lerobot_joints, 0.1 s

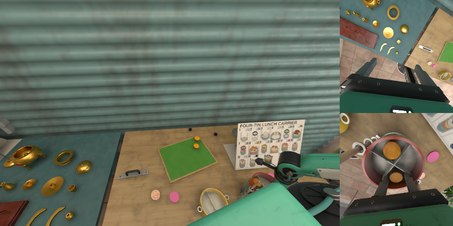R joints 51 110 -104 129 -118 56 -3, 161 -552 142, -19 -12 -97, 53 -85 0, 46. L joints -27 131 26 100 125 -77 25, 548 402 502, 0 0 -100, 0 -100 0, 110. Torso joints 788. Base. Head -20 40. Camera 133 -30 789, 72 -26 -65, -34 -94 0
{"right_j1.pos": 51.3, "right_j2.pos": 110.4, "right_j3.pos": -104.1, "right_j4.pos": 129.3, "right_j5.pos": -117.6, "right_j6.pos": 56.3, "right_j7.pos": -2.8, "right_grip.pos": 42, "left_j1.pos": -27.1, "left_j2.pos": 131.5, "left_j3.pos": 25.9, "left_j4.pos": 100.2, "left_j5.pos": 125.0, "left_j6.pos": -77.2, "left_j7.pos": 25.4, "left_grip.pos": 100, "t1.pos": 788.0, "forward.pos": 0.0, "left.pos": 0.0, "turn_left.pos": 0.0, "pan.pos": -20.0, "tilt.pos": 40.1}

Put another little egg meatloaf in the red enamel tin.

{"right_j1.pos": 51.2, "right_j2.pos": 110.3, "right_j3.pos": -103.8, "right_j4.pos": 129.1, "right_j5.pos": -117.1, "right_j6.pos": 56.6, "right_j7.pos": -3.1, "right_grip.pos": 47, "left_j1.pos": -27.2, "left_j2.pos": 131.5, "left_j3.pos": 26.0, "left_j4.pos": 100.2, "left_j5.pos": 125.0, "left_j6.pos": -77.2, "left_j7.pos": 25.4, "left_grip.pos": 100, "t1.pos": 788.0, "forward.pos": 0.0, "left.pos": 0.1, "turn_left.pos": 0.0, "pan.pos": -19.9, "tilt.pos": 40.1}
